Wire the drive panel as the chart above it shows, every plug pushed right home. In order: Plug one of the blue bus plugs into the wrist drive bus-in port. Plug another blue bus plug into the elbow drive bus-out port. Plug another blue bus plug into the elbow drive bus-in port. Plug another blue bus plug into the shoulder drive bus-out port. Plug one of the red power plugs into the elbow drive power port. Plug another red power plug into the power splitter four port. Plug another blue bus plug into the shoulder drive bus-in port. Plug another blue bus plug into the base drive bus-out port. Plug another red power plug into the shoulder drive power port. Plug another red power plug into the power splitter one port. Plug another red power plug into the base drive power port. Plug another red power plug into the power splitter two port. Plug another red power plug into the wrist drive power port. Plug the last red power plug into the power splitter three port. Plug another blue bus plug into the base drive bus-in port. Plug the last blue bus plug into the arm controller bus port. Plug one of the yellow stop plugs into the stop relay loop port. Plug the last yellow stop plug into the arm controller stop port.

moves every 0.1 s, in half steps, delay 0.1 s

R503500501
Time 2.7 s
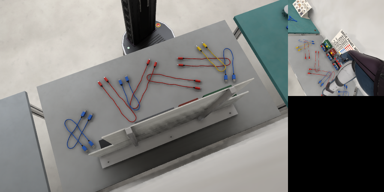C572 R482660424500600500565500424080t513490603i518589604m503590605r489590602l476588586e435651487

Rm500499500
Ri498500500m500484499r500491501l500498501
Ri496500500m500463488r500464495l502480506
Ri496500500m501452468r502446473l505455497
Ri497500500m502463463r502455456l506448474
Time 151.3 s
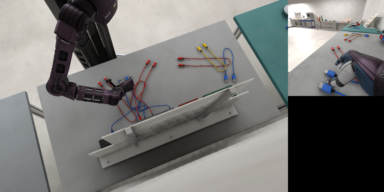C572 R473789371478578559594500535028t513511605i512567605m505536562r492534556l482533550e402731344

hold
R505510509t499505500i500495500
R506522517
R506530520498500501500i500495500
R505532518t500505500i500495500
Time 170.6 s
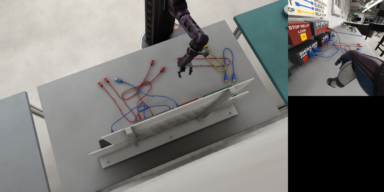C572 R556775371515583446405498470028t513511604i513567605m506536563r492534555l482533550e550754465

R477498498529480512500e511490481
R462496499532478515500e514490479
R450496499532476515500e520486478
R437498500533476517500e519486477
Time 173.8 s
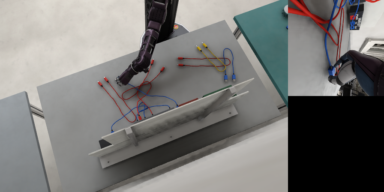C572 R463798373434571525465500406015t513519605i513558605m506536563r492534555l482533550e520746446

R501502502t500504500i500495500
Rt500505500i500495500
Rt500505500i500495500
Rt500505500i500495500
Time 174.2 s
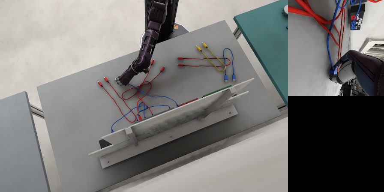C572 R463798373434571524465500406007t513524605i513552606m506536563r492534555l482533550e520746446

Rt500501500i500497500
Rt501509497i502491497m500500499r500500499l501500499
Rt502518493i503483492m500500497r500500497l501500498
Rt502517494i503484493
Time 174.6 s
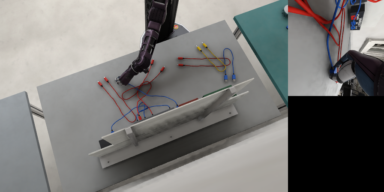C572 R463798373434571524465500406005t513525605i513550606m506536562r492534555l482533550e519746446

Rt501510497i502490496m500500497l500500498
Rm500500497r500500498l500500498
Rr500500498
R507488501t501511497m500500497r500500498l501500498
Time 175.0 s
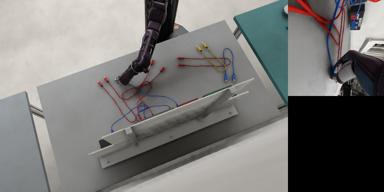C572 R463798373434571524465500406004t513526604i514550605m506537558r492534552l482533547e519746446

R517466498i502489496r500500498
R534450501500492500500m500500497r500500498l500500498
R551448508500480500500i501489496r500500498l500500498
R569454516498464501500t501514496i501486495m500500498r500501498
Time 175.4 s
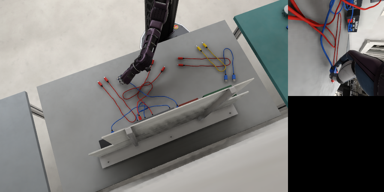C572 R467792373433571522469500405004t513526604i514550605m506537555r492534550l482533545e522748448

R584460524499452503500t502517494i502484493m500501498l500501498
R600466532501444502500t502519493i503482492
R609470537500438500500t503521492i504479491r499501499
R614476538500434500500t503524490i505477489l500501499e447512599
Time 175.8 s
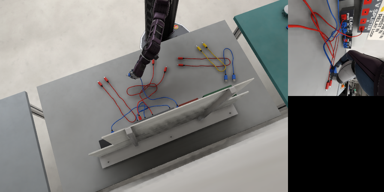C572 R484784377429570499501500400004t513526604i513549605m506538553r492535548l482534543e526755464

R615480540498432501500t503525489i505476488e404494589
R617488544500430500500r500501499e389480572
R615492545501426497500t503524490
R607494542501424497500
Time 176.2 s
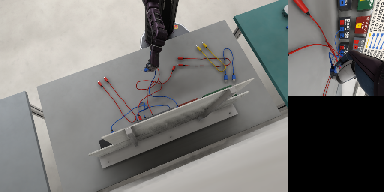C572 R510780384439570463551499414004t513527604i513549605m506538553r492536547l482535542e508754484

R595496537501422497500
R574498530501424497500
R547500521502432499500
R525500514502446499500
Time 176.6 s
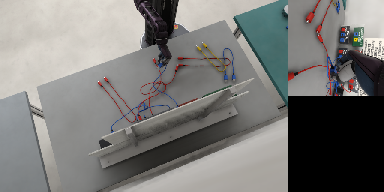C572 R526779389464570438586499449004t513527604i513549605m506538553r492536547l482535542e488743484

R513500507501460497500
R505502502501474497500
Rt502521492i504479490
Rt501513496i502486495m500500499
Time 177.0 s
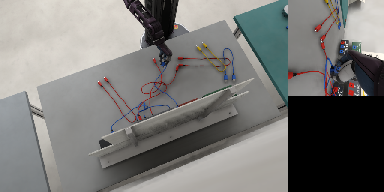C572 R528779390478571433594498467004t513527604i513549605m506538553r492536547l482535542e478734479

Rt501510497i502489496
R501498502
hold
hold
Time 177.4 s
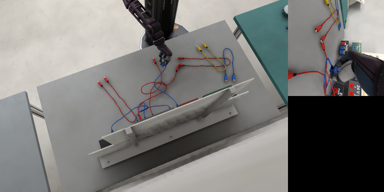C572 R528779390478571433594498467005t513526604i513550605m506538552r492536547l482535542e478734479

hold
B499495506
B497488518
B495480531
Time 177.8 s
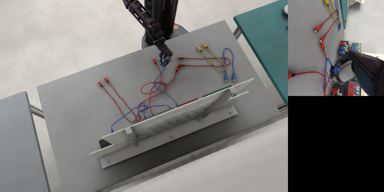C572 R529779389479570432595498469005t513526604i513550605m506538552r492536547l482535542e476733476

B494472542
B493464552
B492459560
B491454569
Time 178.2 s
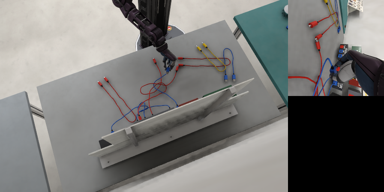C572 R535779380488571430598498481005t513526604i513550605m506538552r492536547l482535542e473733463

B490451573
B490449576
B491448576
B491449575
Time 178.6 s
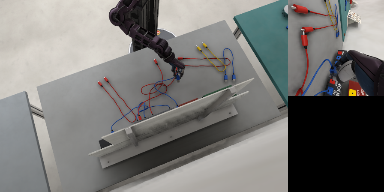C572 R551779367506571429600498507005t513526604i513550605m506538552r492536547l482535542e471733429

B491452571
B491456566
B492461559
B493467549
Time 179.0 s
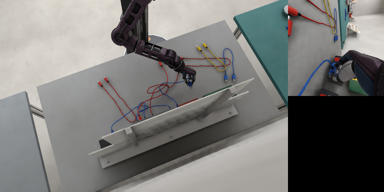C572 R566779359520571432596498527005t512526604i514550605m506538552r492536547l482535542e475734404

B495475537
B496483525
B498491513
Rt503511496
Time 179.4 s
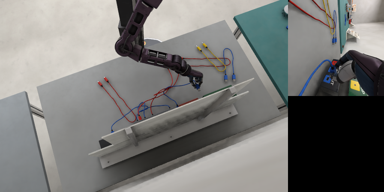C572 R573779357525571434594498534005t512526604i514550605m506538552r492536547l482535542e478734395

hold
hold
hold
hold
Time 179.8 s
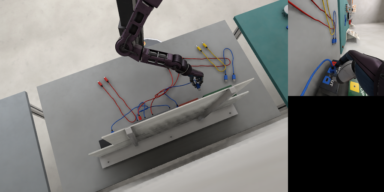C572 R573779357526571434594498534005t514526604i514549605m506538552r492536547l482535542e478733394

hold
hold
hold
hold
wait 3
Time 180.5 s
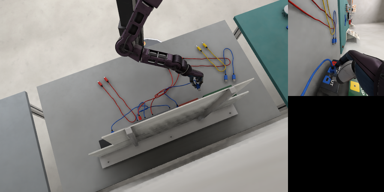C572 R573779357526571434594498534005t514526604i514549605m506538552r492536547l482535542e478733394

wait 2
R515522486
R527544468t501511497i502490496
R530552453501498502500
R524544454t501513497i502488496
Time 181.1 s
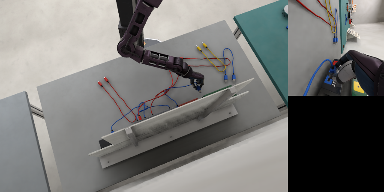C572 R576785353526571434594498534005t514526604i514549605m506538552r492536547l482535542e484734390

R514526470500500500500t502516495i502486494
Rt502518494i502484493
R501500502t502515495i501485494
Rt502510498i500491497
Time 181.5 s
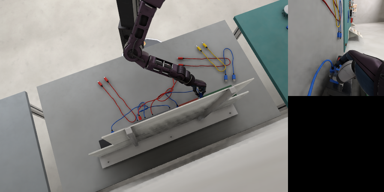C572 R578790347526571434594498535004t513526604i515549605m506538552r492536547l482535542e487734387

Rt502510497
hold
hold
R504500503
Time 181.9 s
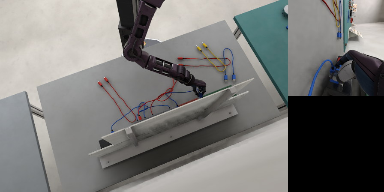C572 R578790347526571434594498535005t513526604i514550605m506538552r492536547l482535542e487734387

hold
hold
hold
hold
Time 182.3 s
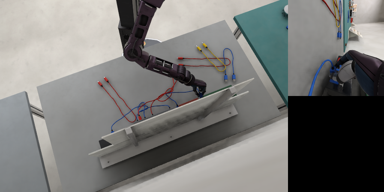C572 R578790347526571434594498535005t513526604i514550605m506538552r492536547l482535542e487734387

R503498501496504497500
R504498498494506496500
R504498498492508497500
R503498496
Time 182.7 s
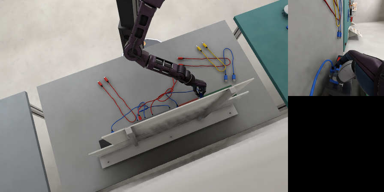C572 R579790347525569432595498532005t513526604i514550605m506538552r492536547l482535542e488737391

R504498495497504499500
R504498494
R504500494
R504500495
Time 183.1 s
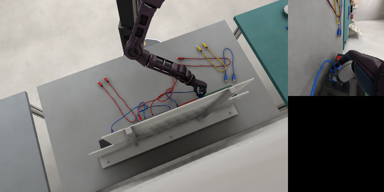C572 R579789345523568430595498530005t513526604i514550605m506538552r492536547l482535542e489738391

R504500495
R504498495
R504498494
R505500493t501511497i501489496
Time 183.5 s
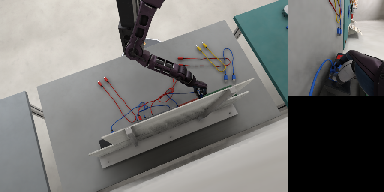C572 R580789345523568430595498530005t514526604i514550605m506538552r492536547l482535542e489738391

R504500494t501513496i502487495m500500501
Rt501515495i503484494
Rt500518494i503482493
R502500495t501520493i503480491
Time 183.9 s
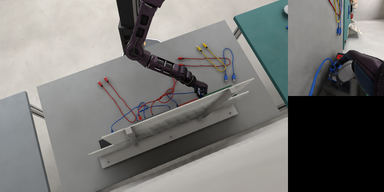C572 R580789344523568430595498530004t515526604i515550605m506538553r492536547l482535542e490738390

Rt501522491i503478489
Rt500521492
hold
Ri504478490
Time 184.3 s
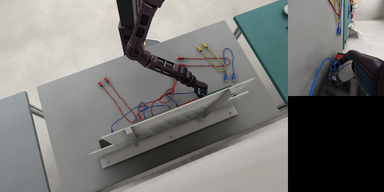C572 R580789344524568430595498530004t515527604i513549605m506538553r492536547l482535542e490737390

hold
hold
hold
hold
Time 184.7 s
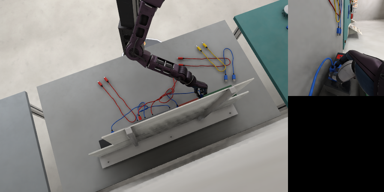C572 R580789344524568430595498530004t515527604i514549605m506538553r492536547l482535542e490737390

hold
hold
R502500495498494501500t500528487i505472484
R500498496498486501500t500529486i505470483
R500498491496482505500t500530485i505470482
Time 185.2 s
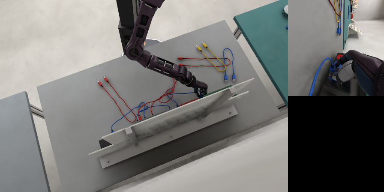C572 R580789344524568431595498531004t515527604i514549605m506538553r492536547l482535542e489737389

R503498483496480509500
R505498479495482512500
R507500474494484514500
R508500471494486514500t500528486
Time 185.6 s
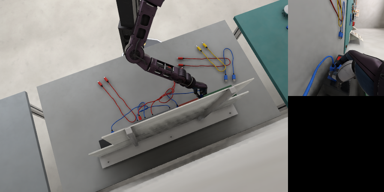C572 R580789343530568433590504544002t518530603i514551605m506538553r492536547l482535542e491726378

R508500467493486513500
R508502471496488509500
R506500477496492506500t493523488
R503500483t489520490
